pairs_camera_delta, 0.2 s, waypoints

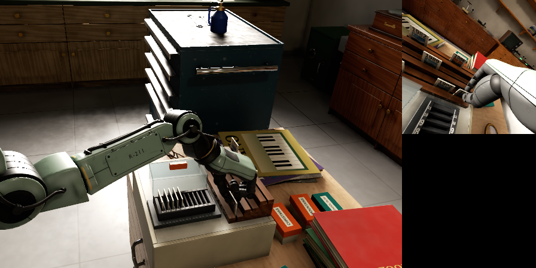R 83 158 905, 2 85 52, 99 -10 12, 0, tips 20 44 149, 22 68 150, 8 53 89, -13 49 80. Base. Camera 771, 7 -86 -51

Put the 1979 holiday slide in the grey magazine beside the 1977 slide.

position x=+0 y=-2 z=-1 rotation rx=+0.2 ry=+0.1 rz=+0.3 thumb thumb_x=+0 thumb_y=+3 thumb_z=-1 index index_x=+0 index_y=-5 index_z=+0 middle middle_x=+0 middle_y=+0 middle_z=+0 ring ring_x=+0 ring_y=+0 ring_z=+0 | base forward=+0 left=+0 turn_left=+0.0
